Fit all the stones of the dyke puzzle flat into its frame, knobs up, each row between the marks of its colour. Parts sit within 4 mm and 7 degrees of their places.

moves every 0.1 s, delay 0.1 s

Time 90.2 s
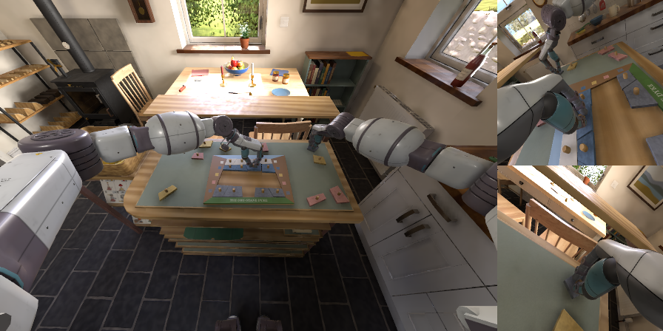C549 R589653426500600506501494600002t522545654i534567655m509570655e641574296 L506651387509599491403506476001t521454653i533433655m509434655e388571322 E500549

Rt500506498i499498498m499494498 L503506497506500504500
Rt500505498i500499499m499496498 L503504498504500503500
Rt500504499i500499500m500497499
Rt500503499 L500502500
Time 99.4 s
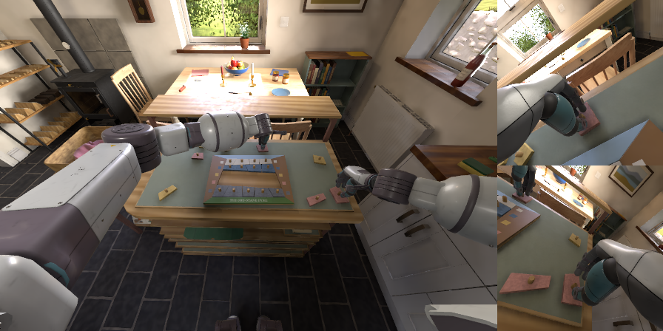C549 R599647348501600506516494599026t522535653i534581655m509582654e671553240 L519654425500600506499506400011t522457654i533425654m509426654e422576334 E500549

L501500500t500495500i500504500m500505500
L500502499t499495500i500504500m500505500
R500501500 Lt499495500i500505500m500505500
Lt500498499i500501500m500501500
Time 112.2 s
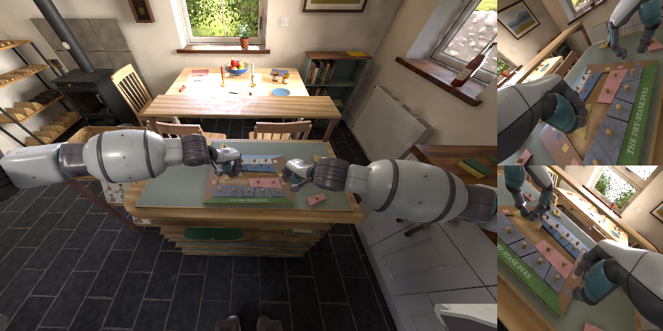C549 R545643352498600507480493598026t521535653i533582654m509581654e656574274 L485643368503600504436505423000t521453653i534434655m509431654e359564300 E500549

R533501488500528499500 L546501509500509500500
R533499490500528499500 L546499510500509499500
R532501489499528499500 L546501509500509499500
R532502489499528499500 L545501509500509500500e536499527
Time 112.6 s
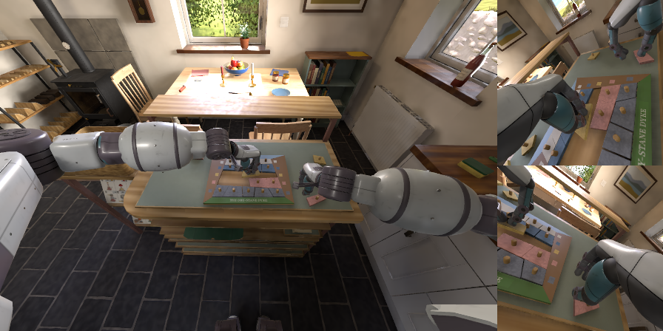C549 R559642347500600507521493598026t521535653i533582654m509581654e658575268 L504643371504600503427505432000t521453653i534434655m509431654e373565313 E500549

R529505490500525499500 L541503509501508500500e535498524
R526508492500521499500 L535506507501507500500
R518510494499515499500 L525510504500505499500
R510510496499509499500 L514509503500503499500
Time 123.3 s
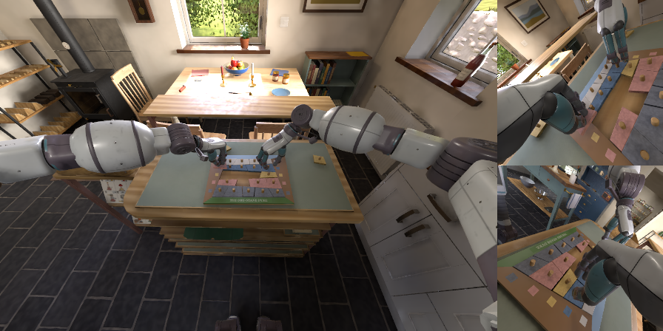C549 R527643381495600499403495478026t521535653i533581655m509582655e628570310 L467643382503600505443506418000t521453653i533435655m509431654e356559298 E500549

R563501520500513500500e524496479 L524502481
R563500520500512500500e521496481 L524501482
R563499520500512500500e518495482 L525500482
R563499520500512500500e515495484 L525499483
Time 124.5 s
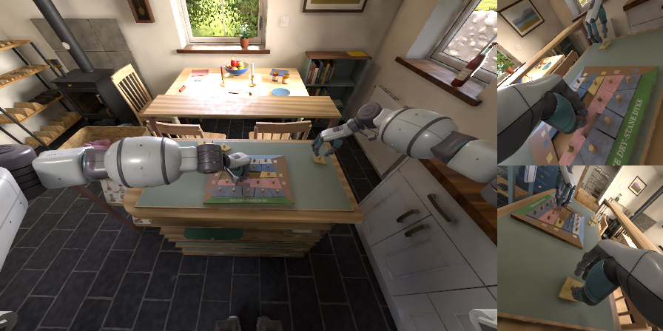C549 R592646403493600501403493522026t521535653i533581655m509581655e644568294 L493647364503600506443507418000t521453653i533435655m509431654e366570306 E500549

R500501500500500499500
R500501499
hold
hold
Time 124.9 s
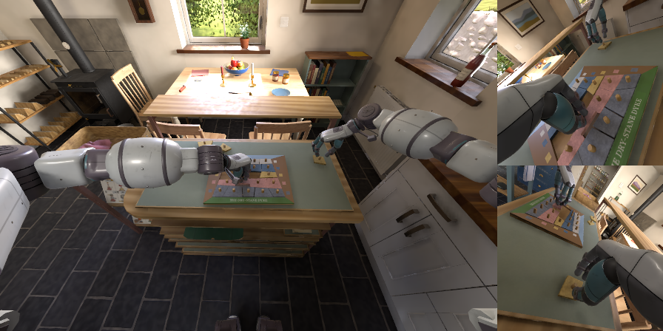C549 R593647403494600501403494523026t521535653i533581655m509581655e644568294 L493648364503600506443507418000t521453653i533435655m509431654e367570306 E500549

hold
R500505500t500501500i500497500m500498500 L499502499506501495500
R500510500t500505500i500494500m500495500 L499503497511502490500
R500513499i500494500m500495500 L498506495510501491500
R500511500t500504500i500494500m500495500 L498504497507501494500
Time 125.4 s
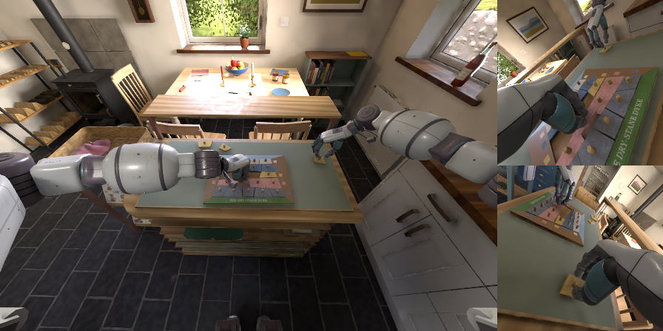C549 R593649403494600501403494523023t521536653i533579655m509580655e643569294 L493649364510599513443516419000t521453653i533435655m509431654e363574301 E500549

R500508500t500504500i500494500m500495500 L499503498
R501507500t500504500i500494500m500495500 L498504499501500499500
R501503500t500504500i500493500m500495500 L498502499
R500502500t500504500i500493500m500494500 L498502499
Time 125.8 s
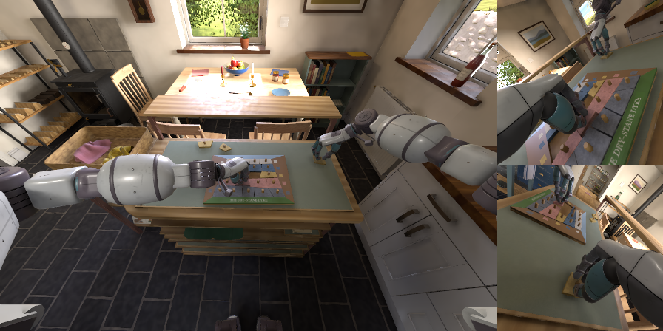C549 R593653403494600501403494523010t522541653i534571655m509573655e643571295 L492650363515597519443524421000t521453653i533435655m509431654e361578296 E500549

Rt500504500i500495499m500495500 L499502500498500502500
Rt500504500m500494499 L500504501495500504500
Rt500502499i500497499m500499499 L503505503493500505500
Rt500506498i499496499m500498498 L504506503492500506500
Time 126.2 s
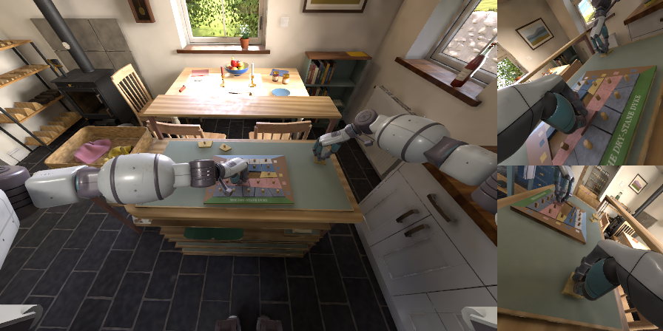C549 R593653403494600501403494523002t522544654i534565655m509568655e643571295 L492651363513598516443520420000t521453653i533435655m509431654e362577298 E500549

L503504504493500505500
Rt500506498i499496499m500496498 L502504502495500504500e509491513
hold
Rt500504499i500498500m500497499 L500503500
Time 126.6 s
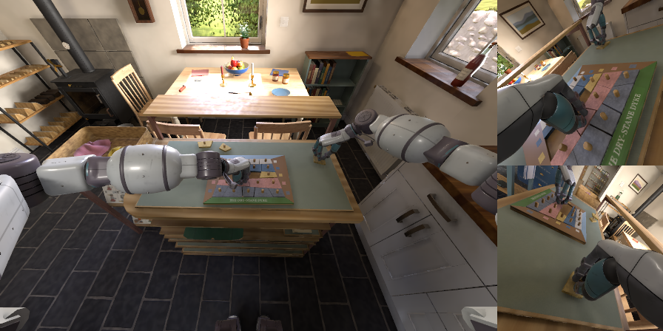C549 R593653403494600501403494523000t522546653i533564655m509568654e643571295 L493653364506600507442509419000t521453653i533435655m509431654e366573304 E500549

hold
hold
hold
R500494500 Lt501496499
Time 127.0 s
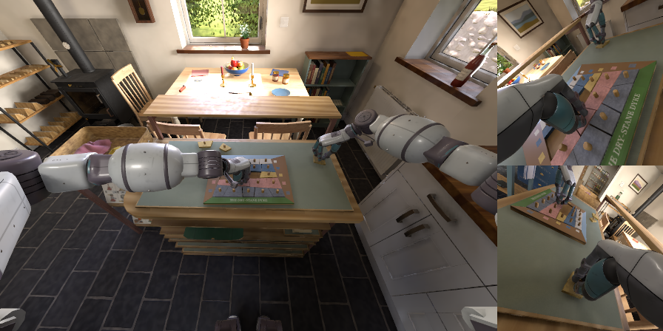C549 R593653403494600501403494523000t522545653i534563655m509568655e643571295 L493653364505600506442508419000t521453653i533435655m509431655e367573305 E500549

R499488500 L500504500t500499500i500501500m500501500
R494480499500502500500 Lt500501500i500499500m500499500
R485477497500505500500t500505499
R471478494500510500500e512485490 L499503499t500501500i500498500m500499500
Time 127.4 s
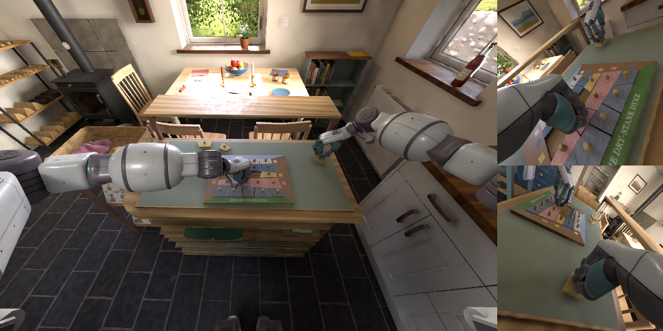C549 R592649403494600501403494524000t522545653i534563655m509568655e644569294 L493653364505600506442508419000t521453653i534435655m509431655e367573305 E500549

R457483491500515500500e512485489 L500501500t500502500m500499500
R446490488500518500500i499498499m500496498e510487491 L500495500t500505500i500496500m500497500
R439496487501520501500t500507498i499497499m500495498e506490496 L499488501t500509501i501488501m500492500
R440500486501520501500e502490501 L497482505t500511500i499485499m500489499
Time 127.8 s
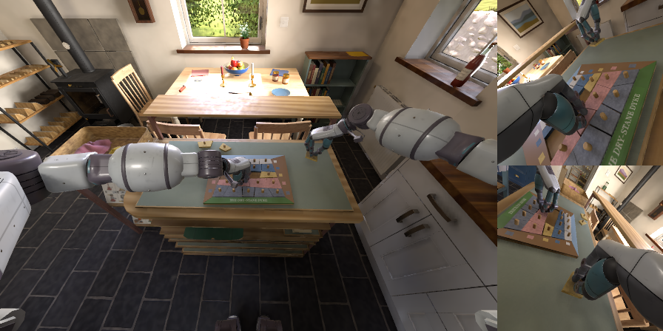C549 R576641399495600502409495542000t522546653i534563655m509568655e648564290 L493652364505600506442508419004t521455653i534432655m509429655e366572305 E500549

R444499487501518501500e497491506 L496480509500501500500t500509500i500489499m500491500
R447499488501517501500e493495510 L493484516500503500500t500504500m500496500
R448501488500517501500e490511509 L489493525500504500500i500499500
R449502488500517500500e487529508 L485499534500504501500
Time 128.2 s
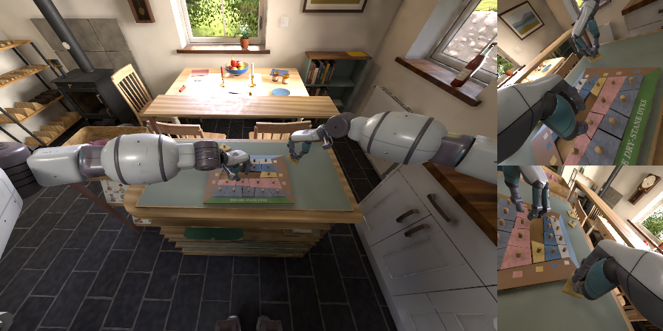C549 R552641394495600503424494564000t522546653i534562655m510568655e648560293 L491645368505600506440508420027t521465653i534419654m509418654e365567306 E500549

R445501489500519500500e482533512 L481500543500505501500
R441501488500520500500 L478500551500507500500
R437499487501521500500 L475499557500507500500
R435500486501522500500 L473500559500507500500
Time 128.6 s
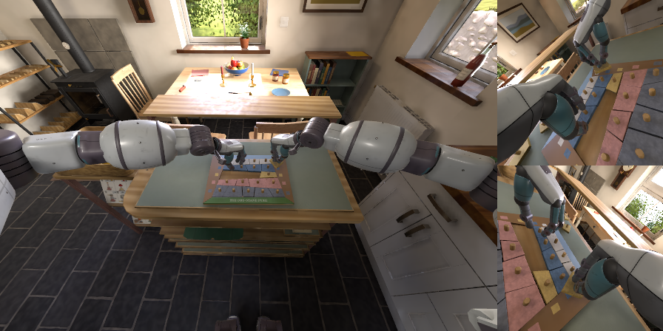C549 R529641388495600503443495582000t522546653i534562655m510568655e640571298 L483645384505600505434507425026t521465653i533419654m509418654e366560308 E500549

R434500485501522500500e452530531 L473501560500507500500
R434500485500522500500e444528534 L473500560500508501500
R434500486500522499500e436527534 L476500555500507501500
R434502485500522499500e430527532 L479504548501506500500
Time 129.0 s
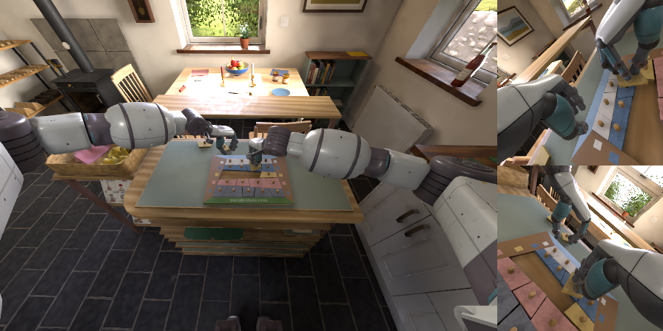C549 R503641382496600505471494596000t522546653i534562655m510568655e621584310 L472645409505600504426506433026t521465653i533419654m509418654e372555315 E500549

R439503486500520499500e430523526 L484508534501505500500
R446507487500518499500e435521519 L489511521
R461510490500513499500e450516512 L496508510501501501500
R476514493500508499500 L499505503
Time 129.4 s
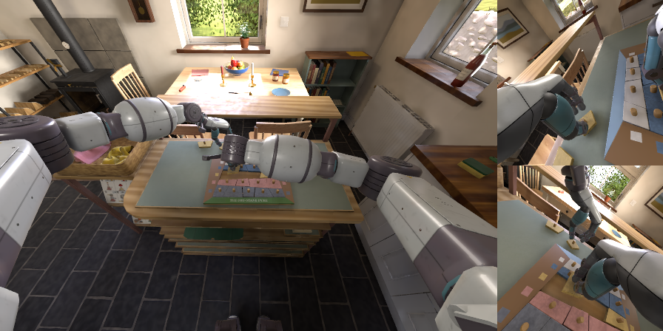C549 R478642376497600505500495600000t522546653i534562655m510568655e594594321 L466647424506600503422506438026t521465653i533419654m509418654e380561318 E500549

R490512497 L501502500
R496506499500501499500
hold
hold
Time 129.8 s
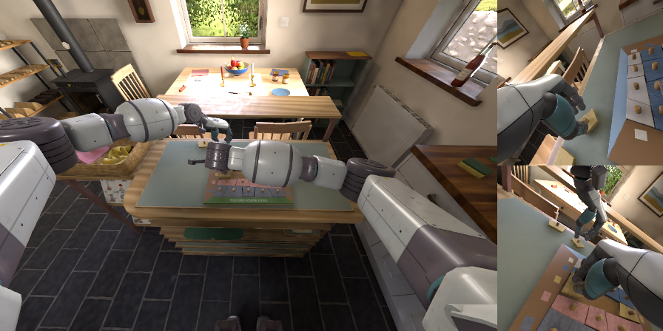C549 R471646375498600505508495600000t522546653i534562655m510568655e585597322 L465648425505600504421506438026t521465653i533419654m509418654e380562319 E500549

hold
hold
hold
R501502500499501500500 L500505500t500498500m500501500
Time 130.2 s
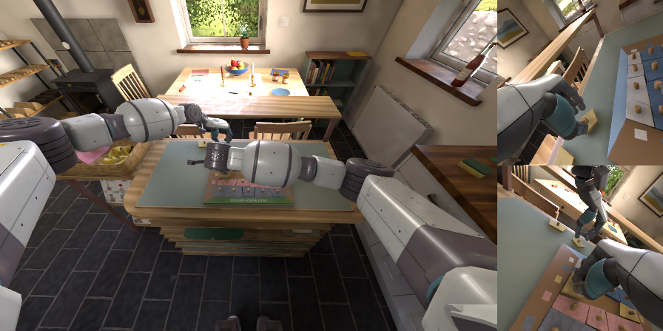C549 R471646374499600505507495600000t522546653i534562655m510568655e584598322 L465649425505600504421506438026t521465653i533419654m509418654e380562319 E500549

R501505501 L499510500t500495500i500504500m500504500
R501508501 L499513500t500494500m500505500
R500508501 L500511501t500495500i500505500m500505500
R500507500 L501508500t500495500i500505500m500505500
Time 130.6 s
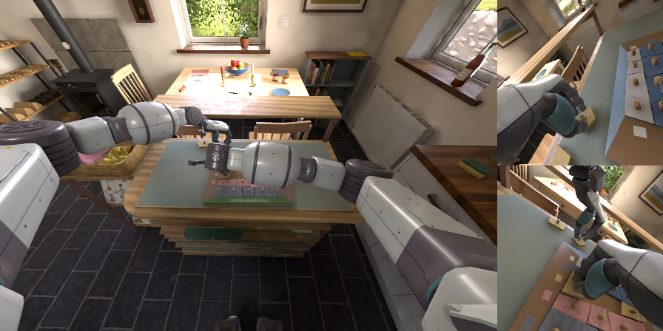C549 R471649375499600504508496600000t522546653i534562655m510568655e584598322 L465652425505600504421506438018t521460653i533422655m509422654e381564319 E500549

R499505499 L501506499t500496500i500505500m500505500
R499504500 Lt500496500i500505500m500505500
R499504500 Lt500495500i500505500m500505500
R500504500 Lt500495500i500505500m500505500
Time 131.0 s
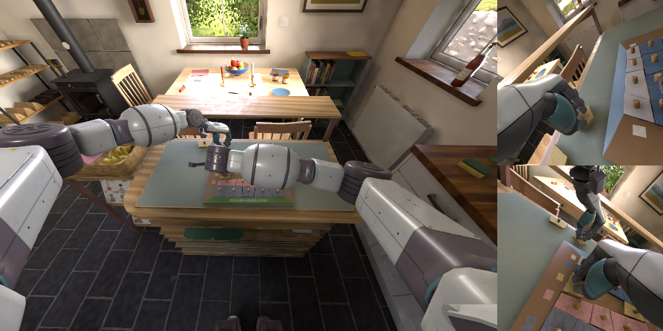C549 R471651375499600504508496600000t522546653i534562655m510568655e584600321 L465654425505600504421506438007t522456653i533428655m509428655e381565319 E500549

Lt500495500i500505500m500505500
R500502500 Lt500500499i500506500m500500499
Lt500496498i500501499m500502498
Rt501507498i500499499m499495498 Lt500493497i499502498m500503498
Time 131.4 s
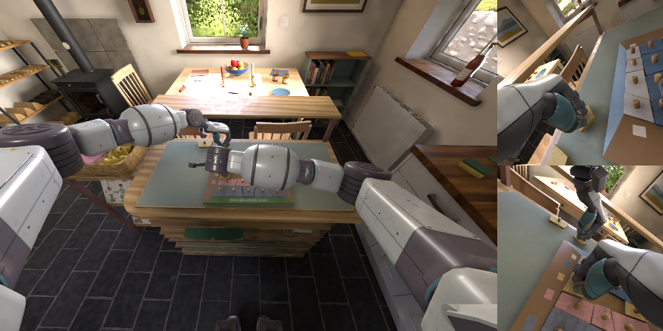C549 R471651375498600504508496600000t522546653i534562655m510568655e584600321 L465654425505600504421506438002t522454654i534433655m509431655e381565319 E500549

Li499500499
Rt501505499i500499500m499496499 Lt500495499m500502499
R500502500t500502499i500499500m500499499 L500494501
R500503500t500499500i499500500m501500500 L499488501
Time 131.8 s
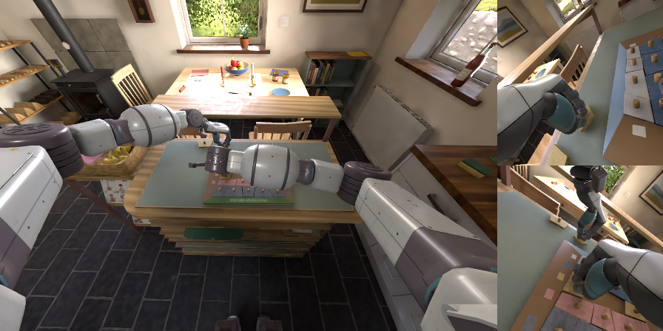C549 R471651375498600504508496600000t522546653i534563655m509568655e584600321 L465655425505600504421506438001t522452653i533431655m509431654e381566319 E500549

Ri500501500m501501500 L499484501
Rt500498500i500503501m500501500 L500484500
R500502500i501507502m500502500 L501483500m500503499e497489501
R500500500t500496500i499502499m500504500 L500482500e497488501
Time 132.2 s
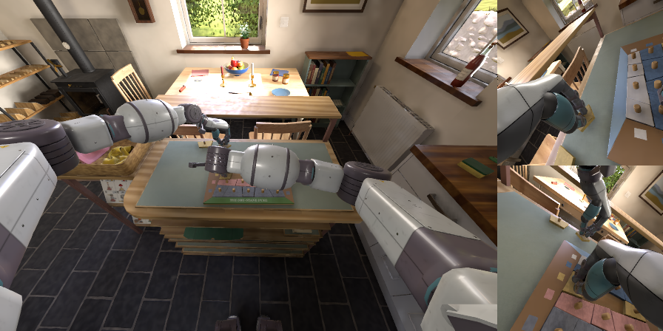C549 R471651375498600504508496600000t522545653i534562655m509569655e584600321 L465648425505600504421506438001t522452653i533431655m509431654e380563319 E500549

R500494500t500491500i500511499m500508499 L500486500t500495499e498491500
R501487500t500487500i501515496m500511499 L500493500i500503499e499496500
R507479500500499500500t500489500i500519499m500510500 L500497500
R515476500499498500500t500495501i500511501m500505501e517486503 L500499499t500495498
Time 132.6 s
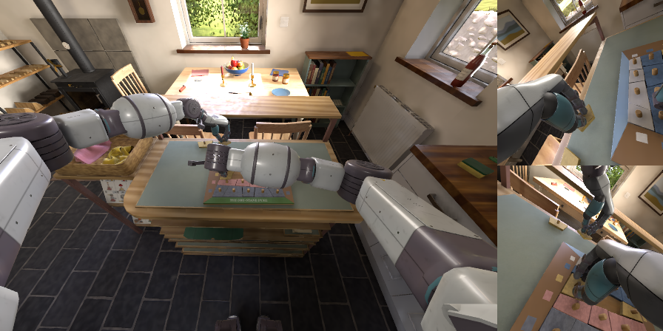C549 R471648375499600504508496600021t522535653i534575653m509579654e584599321 L465643425505600504421506438001t522452653i534431655m509430654e379559319 E500549

R530474500500496500500t500500501i500504502e532482499 L503499496500499500500
R544474499500494500500t500503500i500499501e547480492 L507499492500498500500
R557476497500493500500e559479483 L514502483500495500500
R563474498500492500500e565475477 L520500477500492500500
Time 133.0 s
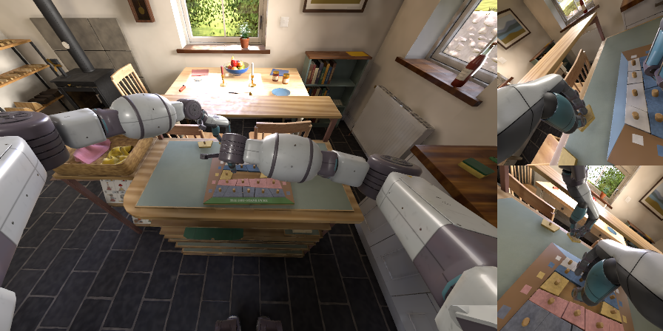C549 R485637374499600504502496600028t522534653i534582654m509582655e597592320 L467643422504600504423506437000t522452653i534432655m509430654e378558318 E500549

R566475498500491500500e567473470 L525499470500490500500t500494499m500504499
R567478497499491500500e566474465 L527501465499489500500
R567486498499491500500e563475460 L528501464499488500500
R566495498500491500500e559477455 L528501464499487500500
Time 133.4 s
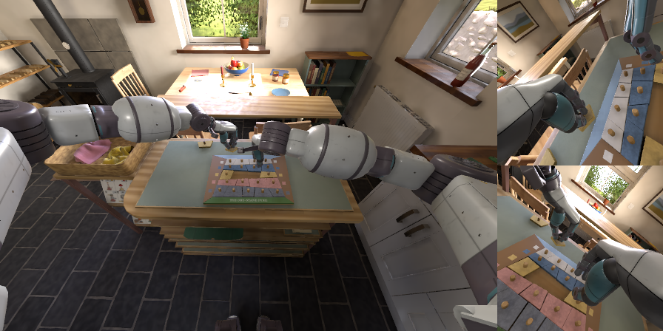C549 R512627374498600505489495599026t522535653i533581654m509582655e624582309 L477643411503600505433506426000t522452653i534432655m509431655e376551318 E500549

R566500498500491500500e554478451 L528500466500487500500
R566500498500491500500e549476450 L528500466500488500500
R566499498500491500500e544474449 L529500466500488500500
R566500498500491500500e539474449 L529501465500488500500
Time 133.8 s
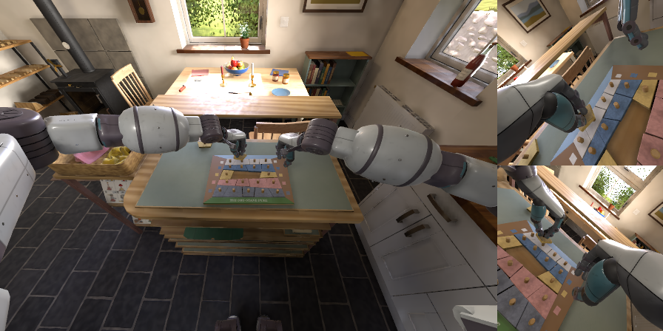C549 R540627373498600505475494597026t522535653i533581654m509582655e647572289 L489643396503600505448506415000t522452653i534432655m509431655e376555317 E500549

R566500498500492500500e534474450 L529499466501488500500
R565501497499492500500 L528501467500488501500
R560500498500492500500 L525505470500489501500
R551499499500493501500 L522508474500490500500
